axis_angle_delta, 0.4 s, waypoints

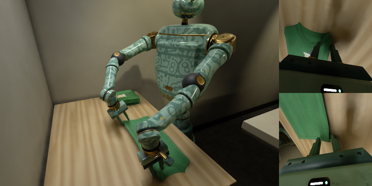R 442 -95 31, -41 13 -90, 86 -26 -43, 33. L 555 273 32, -23 6 -97, 93 -28 -24, 33. Base. Camera 898 546 560, -61 -68 -40, -74 67 0

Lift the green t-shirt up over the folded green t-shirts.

right position: 0.4 0.0 4.1; rotation: -0.27 -0.96 0.00 8.4
left position: 0.5 -0.1 4.0; rotation: -0.30 -0.95 -0.02 4.6
base: 0.0 0.0 0.0
